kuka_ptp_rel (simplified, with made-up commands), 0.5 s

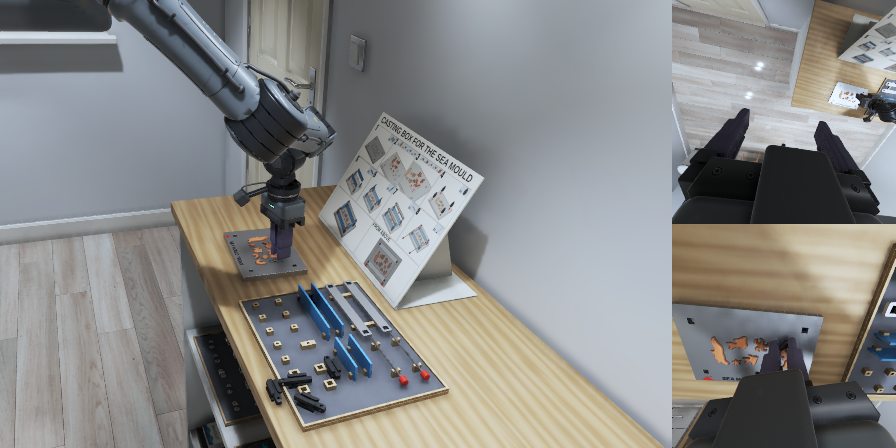R joints 43 21 -79 78 -70 -40 123, 389 -88 38, 0 0 -100, 22 -98 0, 13. L joints 153 49 -142 106 -83 35 131, 440 374 555, 0 0 -100, 0 -100 0, 94. Torso joints 726. Base. Camera -6 -1152 665, 39 81 -44, 91 -40 8

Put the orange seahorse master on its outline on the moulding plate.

R: PTP_REL {A1 -0.44, A2 -0.45, A3 -0.42, A4 -1.65, A5 1.81, A6 0.11, A7 -1.59}
R: GRIP(10.0)
